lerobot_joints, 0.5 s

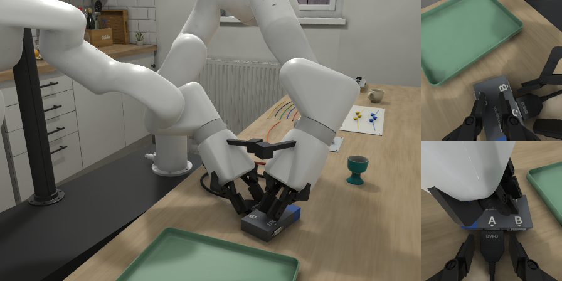R joints -58 -57 113 114 17 29 69, 418 132 34, 66 -12 -74, -18 -98 0, 56. L joints -37 31 58 118 10 52 -107, 490 98 55, -27 -49 -83, -88 48 0, 22. Camera 731 -521 427, -50 80 -34, 85 53 0
{"right_j1.pos": -58.0, "right_j2.pos": -56.7, "right_j3.pos": 113.4, "right_j4.pos": 114.0, "right_j5.pos": 16.9, "right_j6.pos": 29.5, "right_j7.pos": 69.4, "right_grip.pos": 63, "left_j1.pos": -37.4, "left_j2.pos": 31.1, "left_j3.pos": 57.9, "left_j4.pos": 117.9, "left_j5.pos": 9.9, "left_j6.pos": 51.8, "left_j7.pos": -107.2, "left_grip.pos": 25}

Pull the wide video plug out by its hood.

{"right_j1.pos": -57.7, "right_j2.pos": -56.4, "right_j3.pos": 113.7, "right_j4.pos": 114.3, "right_j5.pos": 17.1, "right_j6.pos": 29.0, "right_j7.pos": 69.3, "right_grip.pos": 31, "left_j1.pos": -36.7, "left_j2.pos": 32.0, "left_j3.pos": 56.6, "left_j4.pos": 119.2, "left_j5.pos": 9.2, "left_j6.pos": 49.8, "left_j7.pos": -107.2, "left_grip.pos": 25}
